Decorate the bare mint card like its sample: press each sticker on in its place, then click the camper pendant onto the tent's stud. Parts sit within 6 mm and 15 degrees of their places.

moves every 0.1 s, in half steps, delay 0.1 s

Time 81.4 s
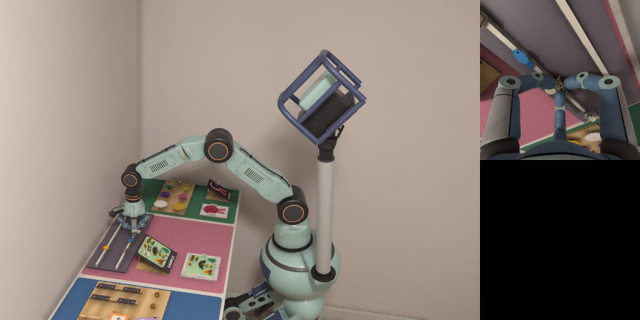C525 R418743581500600500474500597016t500484632i514508632m487508633e495641580

R500474500500500502500
R508452495499500512500
R517434490500500522500
R530432479499500530500
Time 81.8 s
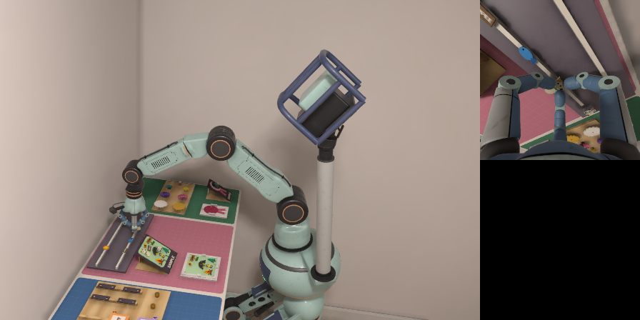C525 R418737581496600500474499597016t500484632i514508632m487508633e498636579

R541446470498500534500
R553462464498500534500
R560472460496500535500
R562484455494498535500
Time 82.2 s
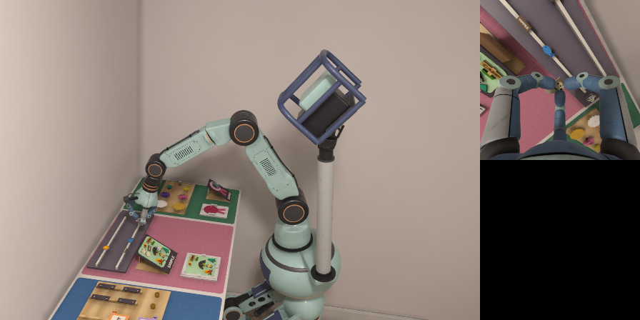C525 R426725575471596499475494597016t500484632i514508632m487508633e517619577

R566492453492498535500
R567500451491498529500
R569504451490498523500
R558506458491498511500
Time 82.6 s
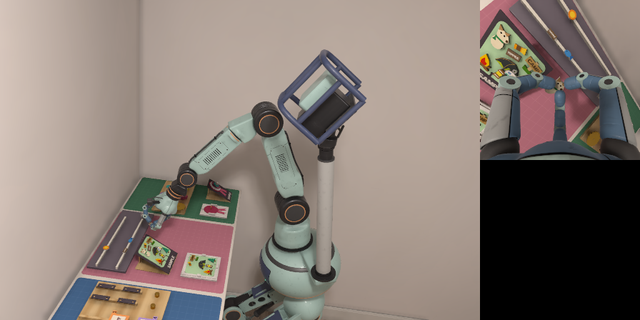C525 R440723565448585493476493597016t500484632i514508632m487508633e535610576

R546506463494498501500i498497498m503499498
R541506466497498490500
R539506466498498484500
R546510461502498476500
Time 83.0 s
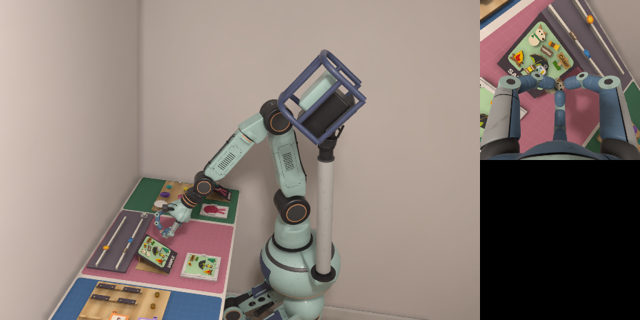C525 R451724556446583488474497597016t500483632i514508632m487508633e542607576

R552514456503498468500
R554516454504500463500
R554520454506500463500
R556526454508498463500
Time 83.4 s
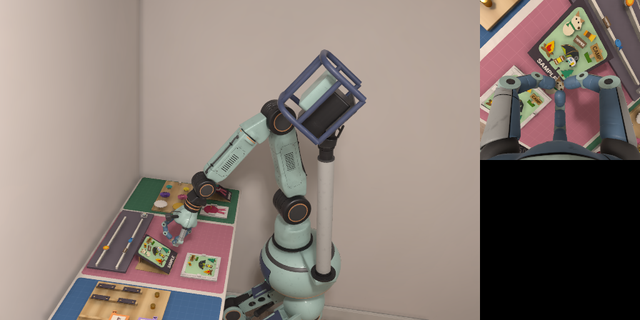C525 R462727548465593489474501596016t500483632i514507632m487508633e542607575

R552530454508498465500
R548538457511500467500
R544544463511500469500
R530544475506500481500
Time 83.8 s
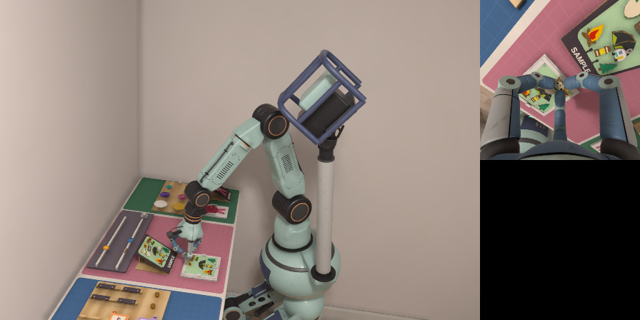C525 R475734538491600497473501596016t500483632i514507632m487508633e535611569

R515538488501500492500
R506520497
hold
R500500500500500500500
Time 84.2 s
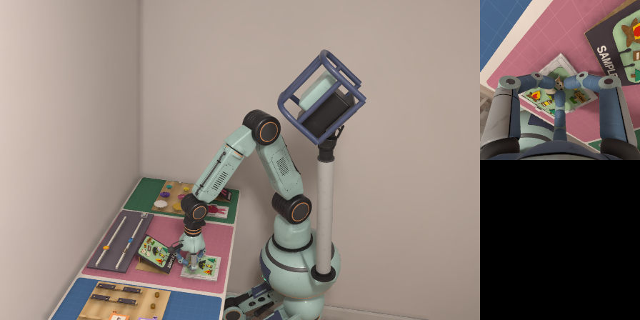C525 R480742535500600500473500596016t500483632i514507632m487508633e529614565

hold
R500502500
R500512500500498500500
R500520500500496500500m501499499
R498520500
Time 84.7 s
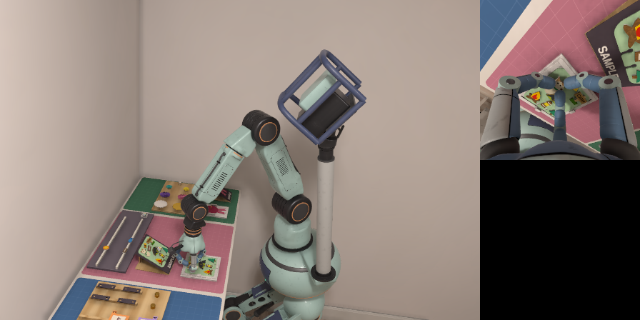C525 R480743535500600500473500596016t500483632i514507632m487508633e528615565

R500516502i498499499
R500510502t500501500i499500500m501500500
Rt500499500i501501500m499501500
Rt500496500i503502500m497502500
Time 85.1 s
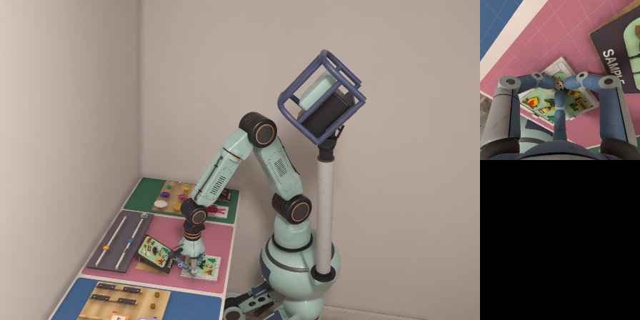C525 R480746535500600500472500596016t500483632i514507632m487508633e526616564

Ri504502500m496502500
Rm496502500
hold
hold
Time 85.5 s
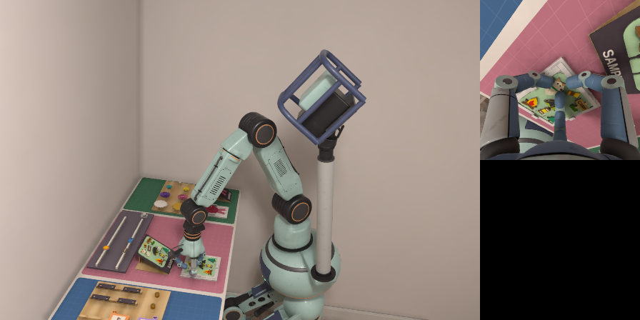C525 R479746535500600500472500596024t500479632i517509632m483510633e526616563

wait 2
R500486498
R499476494496500502500t500498500i502501500m498501500
R496484482489500511500i502502500
R495498472484500516500
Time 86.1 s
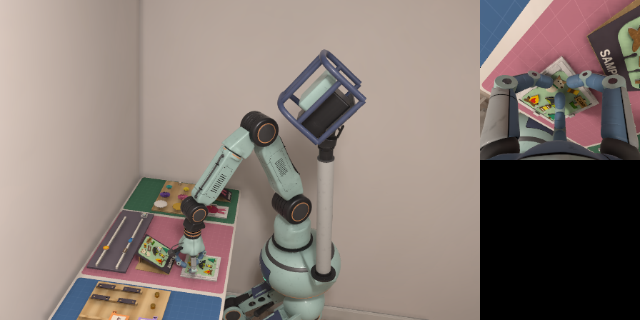C525 R479744534499600499472501596026t500479632i518510633m482510633e528615565

R496504476485500514500
R499508488491500509500
R500508496
R500506500
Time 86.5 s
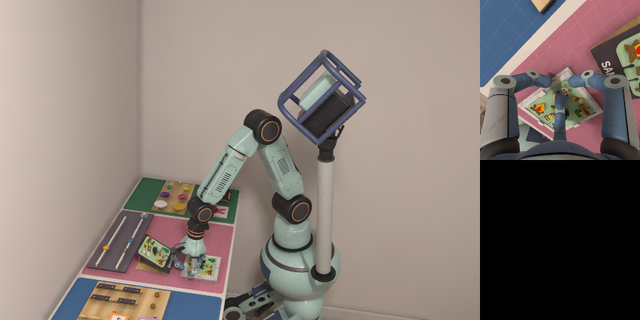C525 R478744529489599489471508595030t500477632i520511633m481511633e530614565

R500504500
R500504500
R502504502
R500504502
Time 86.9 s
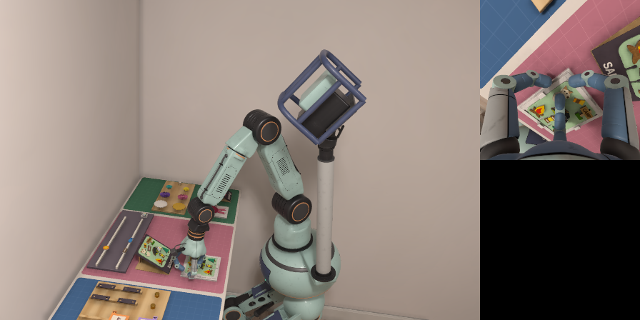C525 R478745529489599489471508595029t500477632i520511633m481511632e529614565

R500504500m498501501
R500504500
Rm497502502
R500504500
Rm496503503
hold
Rm496503504
Rm495503504
R500502500
R498494496m495504504
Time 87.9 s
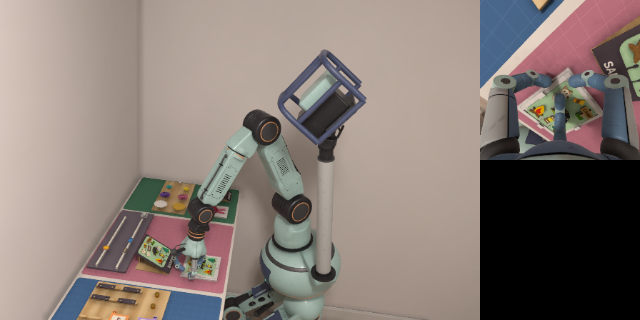C525 R478745530489599489471508595029t500477632i520511633m482510631e529614565

R495480494m495504504
R492460499498500504500m496503503
R486444503495502509500m501499499
R469440511492504519500m503498498
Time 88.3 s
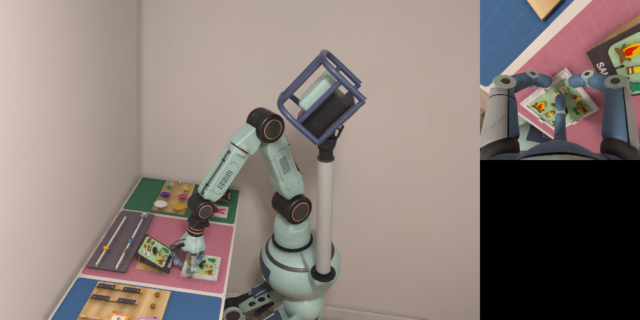C525 R477739529487598488471508595033t500477632i520511633m477514635e532612567

R448440519491506527500m504497497
R436450523489508533500t500502499i498499499m504497497
R430462525490508535500t500503500i498499500m504498499
R434472523493506533500t500501500i498499499m502499499
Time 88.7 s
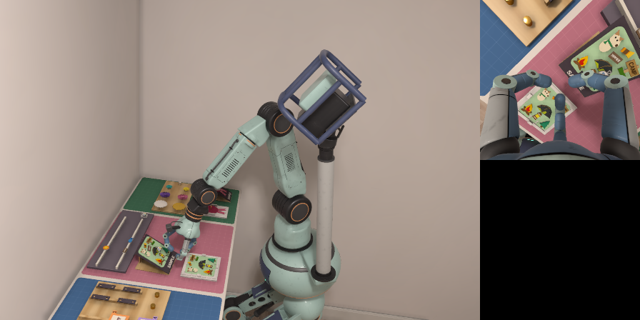C525 R465727533466592481474510596029t500478632i519511632m481511632e540608573

R438478522495506529500i498499499m502499499
R448484519496506522500i499499500m501499500
R451488517498506516500t500501500i498499500m501499500
R448490517501506510500t500501500i499500500
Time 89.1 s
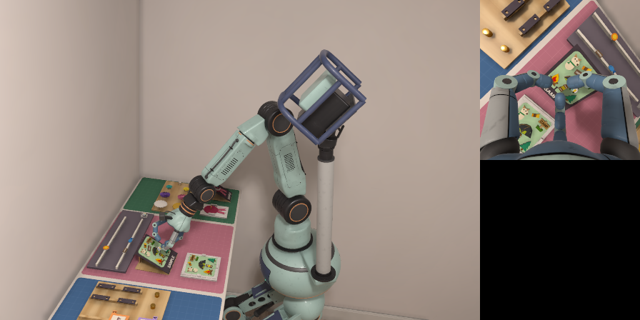C525 R451722537448583480477509597025t500479632i517510632m483510632e540608574

R440492522502506504500t500502499i499499499m501499499
R438492522505506491500t500501500i501500501m500500501
R438494522508504481500
R438500518507504473500
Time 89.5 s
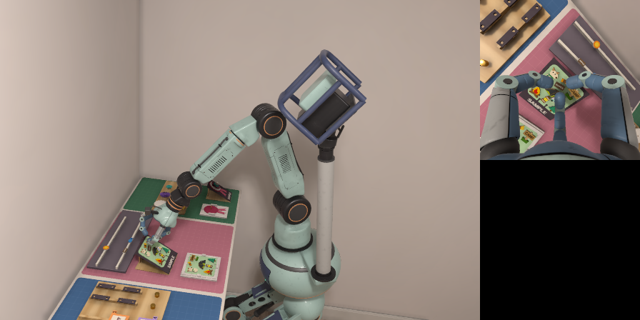C525 R439720542450585485481506598023t500480632i517509632m483510632e534611572

R438504518509504467500
R440512518508504465500
R440520518509506467500
R447530515509506467500
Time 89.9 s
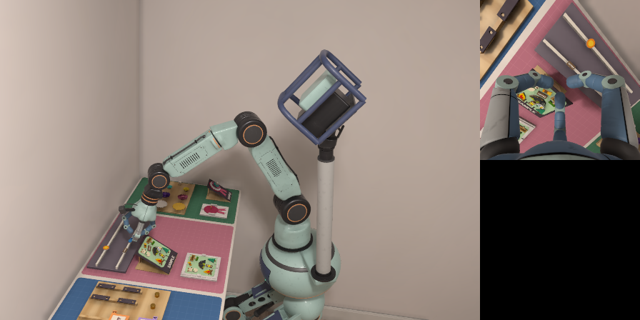C525 R426722546472596491485505599024t500480632i517510633m483510633e519619570

R455540513509504467500
R465552510507504467500
R477558506505504469500
R486552503504502481500
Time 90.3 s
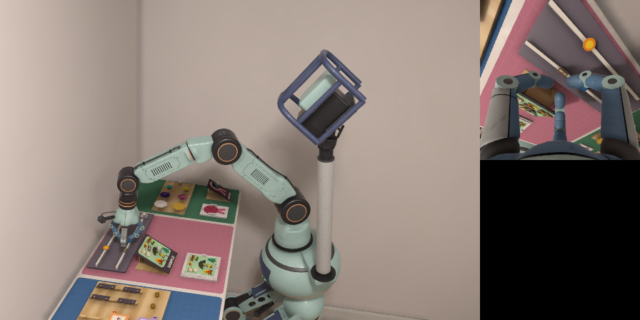C525 R417732549497600498490502599024t500480632i517510633m483510633e500636567

R496538500501500494500
R500520500
R500506500500500500500
hold
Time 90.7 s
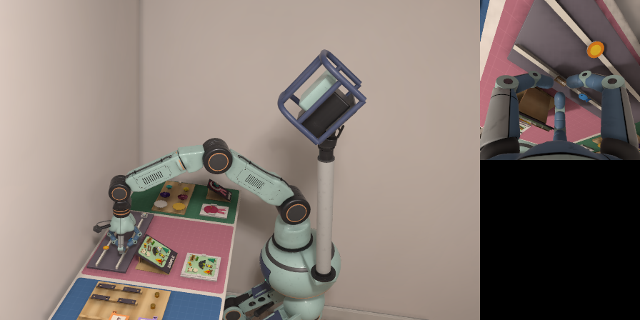C525 R416739549503600499490502599024t500480632i517510633m483510633e493645566

hold
R504510500
R506520499
R504520500
R502516500
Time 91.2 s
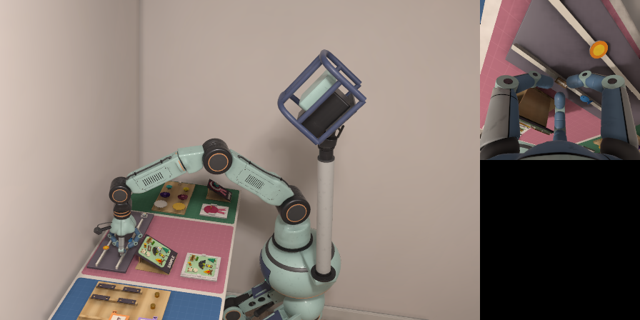C525 R417741549503600499490502599024t500480632i517510633m483510633e493646566

R502510500
R500504500
hold
Rt500505500i495498500m504498500
hold
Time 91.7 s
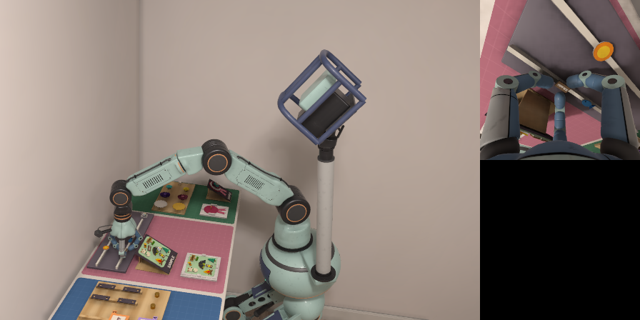C525 R417744549503600499490502599024t500480632i517510633m483510633e493646566

Ri495498500m504497500
Rt500504500i495497500m505497500
Ri496497500
Rt500504501i500499500m501500500
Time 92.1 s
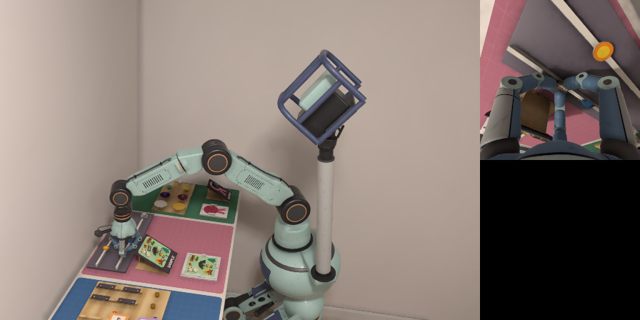C525 R417744549503600499490502599014t500485632i513508633m487507633e493646566

Rt500500499i498499498m503499498
Rt500501499i496498497m504499497
hold
Rt500500499
Ri496499498
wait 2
R500500500
R500498500
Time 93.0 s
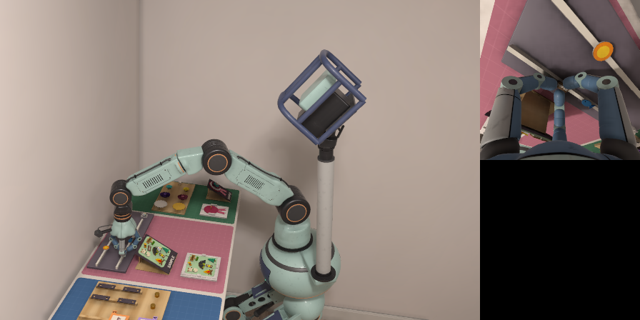C525 R417744549503600499490502599012t500486632i513507633m487506633e493646566

hold
R500496500
R498490500
R496478500
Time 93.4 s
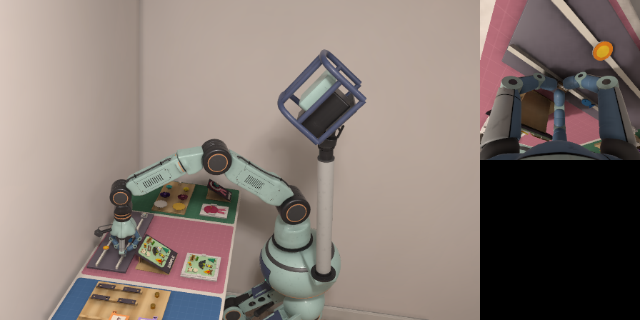C525 R417743549503600499490502599012t500486632i513507633m487506633e493646566

R498456500500500502500
R504434500499498506500
R514430499496496517500
R522438498495496529500
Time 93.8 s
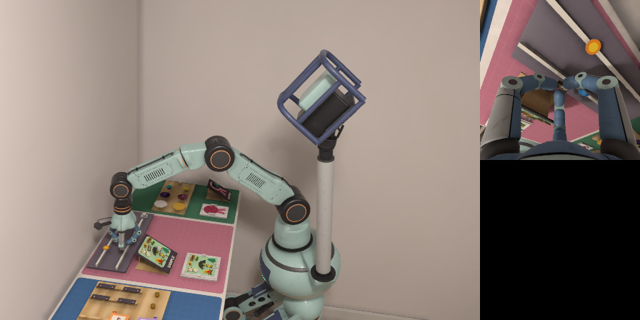C525 R417734549501600498489502599012t500486632i513507633m487506633e496641566

R532446497495496533500
R544456495493494533500
R554468494494494535500
R560480494494494535500
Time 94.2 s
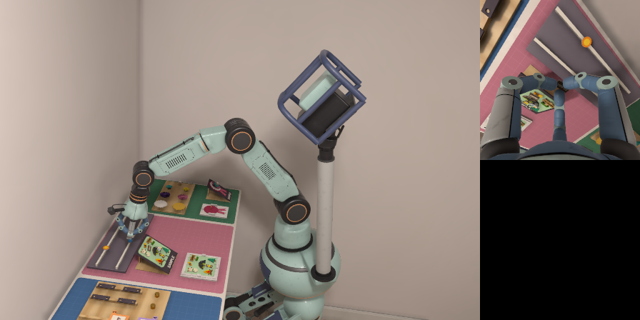C525 R423722548478597494485503599012t500486632i513507633m487506633e513623569

R563490491493494533500
R562500494493496531500
R562508494495496529500
R564512493494494523500
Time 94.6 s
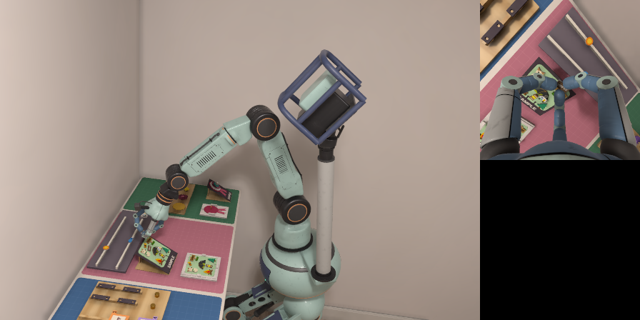C525 R436719546454588487480504598012t500486632i513507633m487506633e532612573

R561514492495494513500
R553516490500494502500t500500501
R545516491504496496500i495500498
R542514494505496489500t500501500i496499498
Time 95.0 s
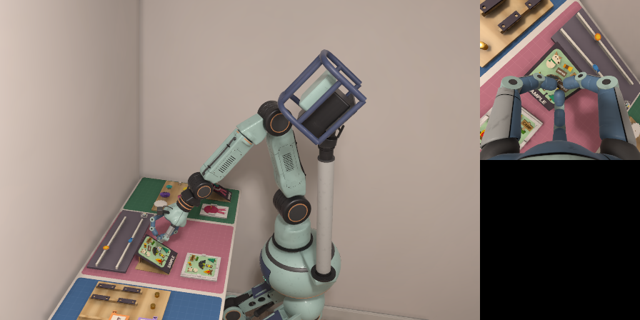C525 R449722545445582483475504597012t500486632i513507633m487506633e540608575

R542516494508496483500
R541518492511496475500
R545520489513496469500
R547522489513496467500
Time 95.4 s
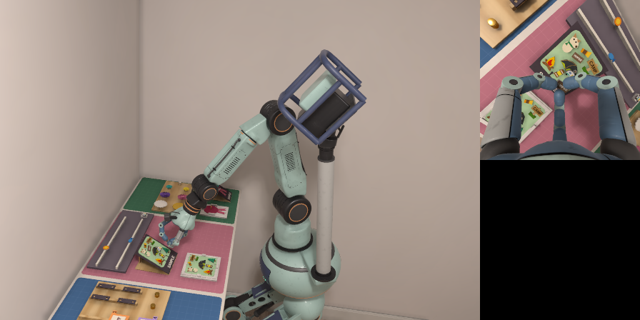C525 R458725544456589486473501596012t500486632i513507633m487506633e542607575

R547522491515496468500
R548524493515494468500
R548526493515494468500
R547528491515496468500
